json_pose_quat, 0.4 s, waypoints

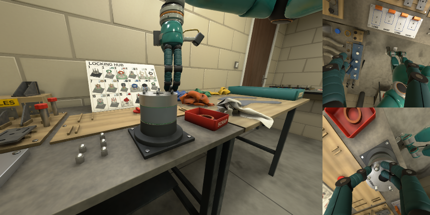R 400 -282 1001, 0 0 -100, -81 59 0, 20, tips 0 -19 146, 12 18 147, -12 18 147. L 339 403 1263, 0 0 -100, 0 -100 0, 126, tips 0 75 145, 12 -74 147, -12 -74 147. Base. Head -40 15. Camera 175 -60 1018, 74 -62 -26, -64 -77 0
{"right": {"position": [0.400, -0.282, 1.001], "rotation": [0.002, -0.451, 0.892, 0.000], "gripper": 0.020, "thumb": [0.000, -0.019, 0.146], "index": [0.012, 0.018, 0.147], "middle": [-0.012, 0.018, 0.147]}, "left": {"position": [0.339, 0.403, 1.263], "rotation": [0.000, 1.000, 0.000, 0.002], "gripper": 0.126, "thumb": [0.000, 0.075, 0.145], "index": [0.012, -0.074, 0.147], "middle": [-0.012, -0.074, 0.147]}, "base": [0.000, 0.000, 0.000], "head": [-0.698, 0.262]}

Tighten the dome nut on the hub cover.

{"right": {"position": [0.399, -0.278, 0.999], "rotation": [0.000, -0.704, 0.710, -0.001], "gripper": 0.009, "thumb": [0.000, -0.014, 0.145], "index": [0.012, 0.013, 0.147], "middle": [-0.012, 0.013, 0.147]}}
